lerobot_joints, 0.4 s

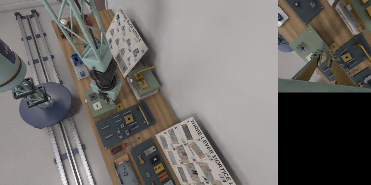R joints 43 55 113 0 12 94, 539 -480 107, 0 0 -100, 67 -74 0, 16. Torso joints 337. Base. Camera 471 -761 891, 30 29 -91, 87 -46 14
{"j1.pos": 43.3, "j2.pos": 54.8, "j3.pos": 113.0, "j4.pos": 0.3, "j5.pos": 12.2, "j6.pos": 94.1, "grip.pos": 9, "t1.pos": 337.2, "forward.pos": 0.0, "left.pos": 0.0, "turn_left.pos": 0.0}

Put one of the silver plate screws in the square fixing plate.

{"j1.pos": 43.3, "j2.pos": 55.9, "j3.pos": 112.6, "j4.pos": -0.3, "j5.pos": 11.5, "j6.pos": 95.0, "grip.pos": 9, "t1.pos": 337.2, "forward.pos": 0.0, "left.pos": -0.2, "turn_left.pos": 0.0}
